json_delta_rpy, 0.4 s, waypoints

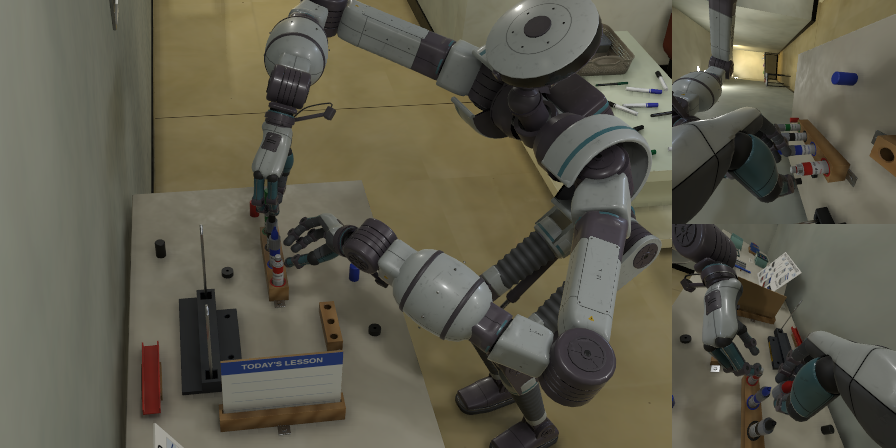R 742 -76 204, 0 0 -100, 74 67 0, 17, tips 21 39 153, 34 77 155, 9 77 155. L 736 27 138, 67 -43 -61, 47 88 -10, 31, tips 21 -32 153, 34 -83 154, 9 -84 155. Base. Camera 1307 1384 1384, -35 -70 -62, -91 41 4

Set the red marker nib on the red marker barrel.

{"right": {"position": {"x": 17.1, "y": 71.3, "z": -22.0}, "rotation": {"roll": 0.1, "pitch": -0.1, "yaw": 7.0}, "grip": 0.03, "thumb": {"thumb_x": -0.2, "thumb_y": 6.9, "thumb_z": -1.8}, "index": {"index_x": -1.0, "index_y": -2.7, "index_z": -0.5}, "middle": {"middle_x": -0.2, "middle_y": -3.6, "middle_z": -1.2}}, "left": {"position": {"x": -4.6, "y": 2.1, "z": -15.0}, "rotation": {"roll": 2.1, "pitch": -8.0, "yaw": -11.2}, "thumb": {"thumb_x": 0.2, "thumb_y": -0.3, "thumb_z": -0.6}, "index": {"index_x": -0.2, "index_y": -0.6, "index_z": 0.2}}, "base": {"forward": -0.6, "left": -0.5, "turn_left": 0.0}}
